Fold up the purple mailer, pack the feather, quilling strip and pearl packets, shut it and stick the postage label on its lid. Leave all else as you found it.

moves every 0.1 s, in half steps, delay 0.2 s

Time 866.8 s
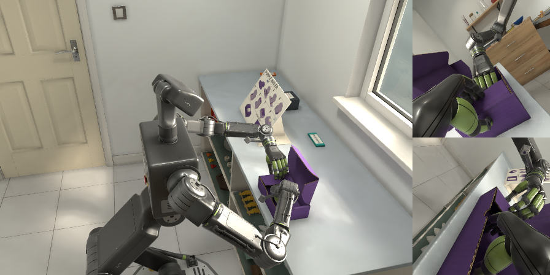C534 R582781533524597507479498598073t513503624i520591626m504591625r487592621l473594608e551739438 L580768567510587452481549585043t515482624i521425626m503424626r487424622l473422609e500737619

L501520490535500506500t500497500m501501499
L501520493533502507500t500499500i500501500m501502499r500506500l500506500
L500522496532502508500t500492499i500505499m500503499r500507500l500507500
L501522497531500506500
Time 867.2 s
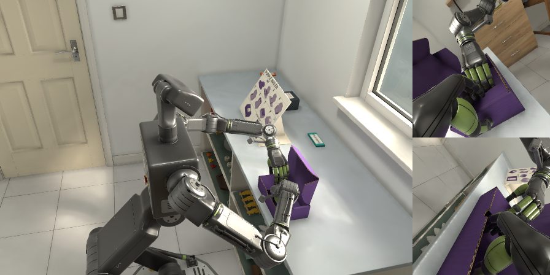C534 R582781533524597507479498598073t513503624i520591626m504591625r487592621l473594608e551739438 L580773566505597477479524595043t515483624i521425626m504424625r487425622l473423609e503732619

L500518500522500504500m500502500r500501500
L498514501514500504500t501494500m500502500r500501500l500501500
L497512504511500503500t501493499i500502500m500502500l500501500
L497510504511500503500t501493499i500504500m500503500r500502500l500502500
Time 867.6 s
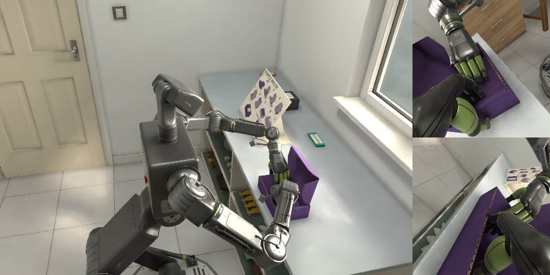C534 R582781533524597507479498598073t513503624i520591626m504591625r487592621l473594608e551739438 L580776566501600496478504598036t515479623i521430625m504427625r487431622l473429609e508728618

L497508504508500502500t500492499i500505500m500503500l500502500
L498506505505500502500t500492499i500505500m500503500r500502499l500502500
L498504505t500491499i500506499m500503500r500502500l500502500
L498502505501500502500t501490498i500507498m500504499l500503500
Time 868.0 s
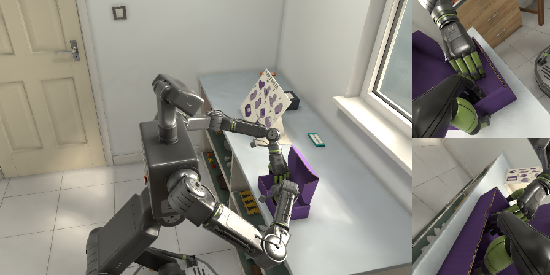C534 R582781533524597507479498598073t513503624i520591626m504591625r487592621l473594608e551739438 L580778567499600503478497597027t515473623i521433625m504430625r487432622l473431609e509727617

L497500506t501490498i500508498m500504499r500501500l500503500
L498500508t501489497i500510498m500505499r500503499l500503500
Lt501488497
Lt501488497i499511497m500505499l500502500
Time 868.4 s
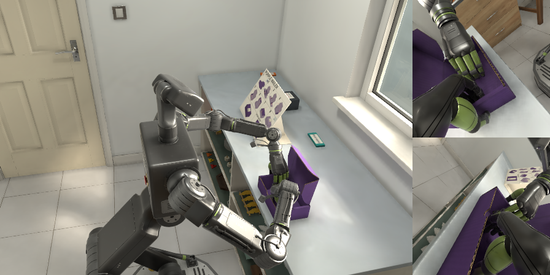C534 R582781533524597507479498598073t513504624i520591626m504591625r487592621l473594608e551739438 L579778568499600504478495597021t515470623i521434625m504433624r487434621l473435609e509727617

Lt501486496i499512497m501506499
L497500504t501485495i499513496m501507498l500502500
Lt501483495i500514496
L498498505t501482494i500514496m500507498
hold
Lt502480493i499516495m500508497
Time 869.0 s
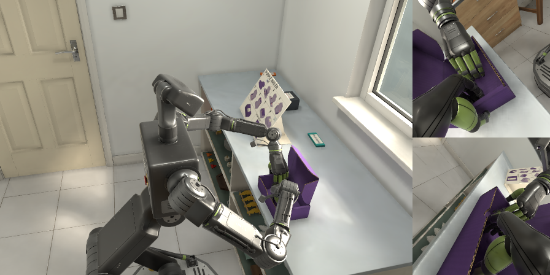C534 R582781533524597507479498598073t513504624i520591626m504591625r487592621l473594608e551739438 L579778568499600504478496597020t515469623i521435625m504434625r487434621l473438609e509727618

hold
Lt502478492i499517495m500509497r501503499
hold
Lt502475491i499518494m500510497l500502500
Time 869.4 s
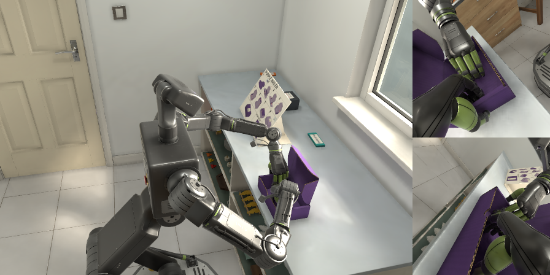C534 R582781533524597507479498598073t513504624i520591626m504591625r487592621l473594608e551739438 L579778569499600504478496597019t515468623i521435625m504434625r487434621l473438609e509727618

L498498501t502475490i499518494
Lt503475489m501509497l500502500
Lt503475489i499517494m501508497r500501500l500502500
Lt503475489l500503500
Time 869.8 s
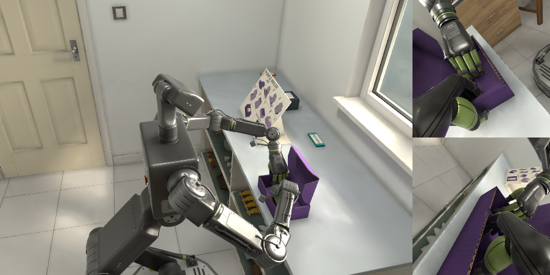C534 R582781533524597507479498598073t513503624i520591626m504591625r487592621l473594608e551739438 L579778570499600504478495597009t515464623i521440624m504439624r488437620l473439609e508727618

Lt503474488i499515494m500506498
L500496496495502498500t504472487i499516493m500507498r500501500l500502500e497498504
L501496497486502496500t504471486i499517493m500508498r500502500l500502500e492502507
L501496497484500495500t505469485i500518493m500508497l500502499
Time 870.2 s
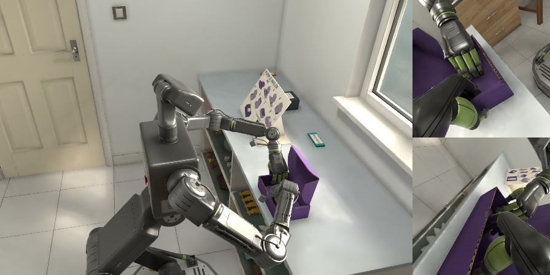C534 R582781533524597507479498598073t513503624i520590626m504591625r487592621l473594608e551739438 L579778570499600504478496597004t515462622i520444624m504443623r488438620l473442609e508727618

L502496499484498495500t505468484i501519492m501509496r500502500l500503499
L502496499485500497500
L502496499485500497500t505467482i501520490r500502500l501503499
L502496499484498495500
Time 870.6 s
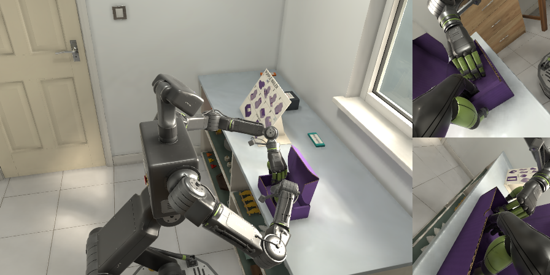C534 R582781533524597507479498598073t513503624i520591626m504591625r487592621l473594608e551739438 L579778570501600493478507597004t515462623i518444625m504443624r488440620l472442609e506728619

L502496499484498495500t506465481i501521490m500510495r500502500l501504499
hold
Lt506465480m500511494r500503499
hold
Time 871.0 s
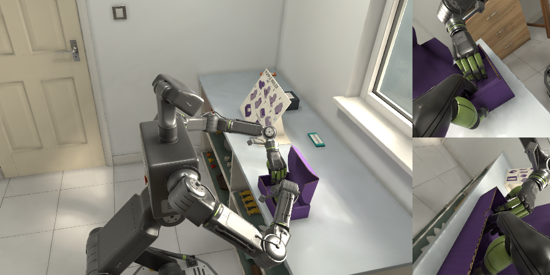C534 R582781533524597507479498598073t513503624i520591626m504591625r487592621l473594608e551739438 L579778570503599483479517596003t515462623i522444625m504443624r488441621l472441610e504731620

hold
L499498494503500501500
L501500493510500501500
L501504493513500502500
L499506494511498503500
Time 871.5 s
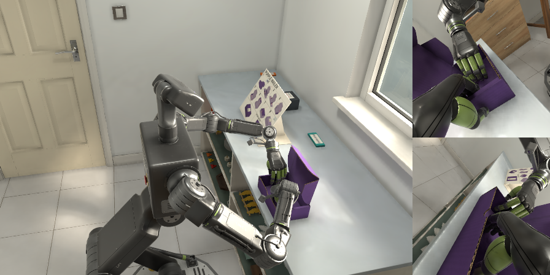C534 R582781533524597507479498598073t513503624i520591626m504591625r487592621l473594608e551739438 L579778570503599485479516596003t516462622i523444625m504443624r488442620l473441610e504731620

L500508496511498503500
L500512496513500502500
L500514496514500504500
L500516496514500504500
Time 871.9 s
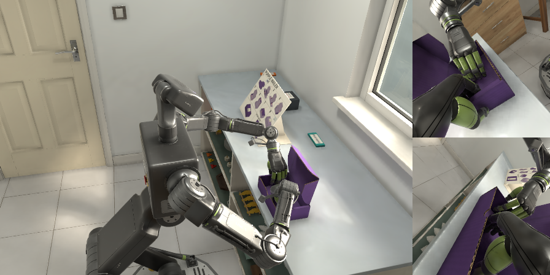C534 R582781533524597507479498598073t513503624i520591626m504591625r487592621l473594608e551739438 L579778570501600494478506597003t516462623i524444625m504443624r488442620l473442609e506729619

L501520497514500504500
L501522497514498504500
Lt505463478i496520490m501509496r500502500
L500522500504500503500
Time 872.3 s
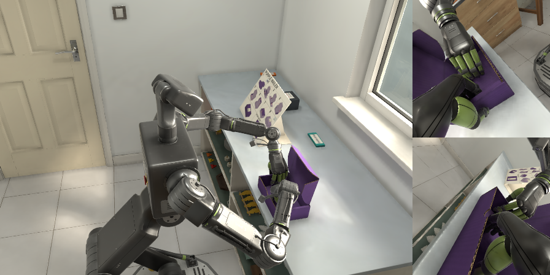C534 R582781533524597507479498598073t513503624i520591626m504591625r487592621l473594608e551739438 L579778570500600504479496598003t516462623i524445625m504444623r488443620l474444609e509727618

hold
hold
L500518500t503468483i498517492m500507497
L500516500t502478491i499511496m500505499r500501500l500501500
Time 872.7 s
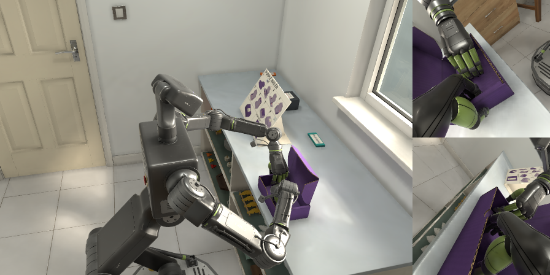C534 R582781533524597507479498598073t513504624i520591625m504591625r487592621l473594608e551739438 L579778570499600507478492597003t516462623i522445624m505444623r488443620l473444609e509726617

L502512499t501492498i500504499m500502500
L503510501t501501500i501499500m500499500r500499500l500499500
L502508499t500502500i500497500m500497500r500497500l500497500
L502506499t500499499i500500499m500499499r500499500l500499500
L501500497t500501500i500498500m500498500r500498500l500498500
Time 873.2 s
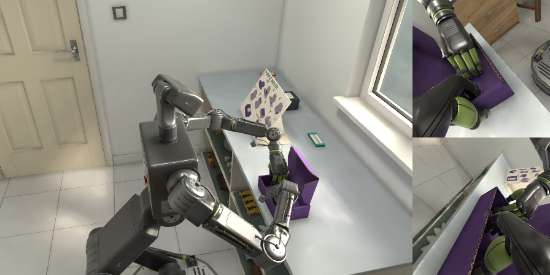C534 R582781533524597507479498598073t513504624i520591626m504591625r487592621l473594608e551739438 L580779570498600508478492597007t517465623i522443625m505443624r488443620l474444609e510726617

L501494497t500506500i500493500m500493500r500493500l499490500
Lt499508500i500491500m500493501r500493501l499489500
L499494498t499507501i500493501m499495501r500494501
Lt499503501m499497501l500496500
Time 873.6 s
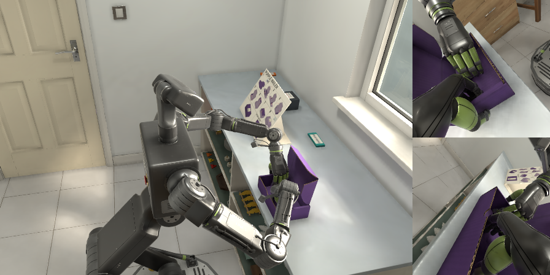C534 R582781533524597507479498598073t513503624i520591626m504591625r487592621l473594608e551739438 L580779569498600508478492597016t516469623i522438624m505438624r488437621l473437609e510726617

hold
Li499500500
Lt500499500
L498494501t500502500i500498500m500497500r500497500l499498500
L492476502492500498500i500498500
L488452504485500497500i500498500r500497500l500497500
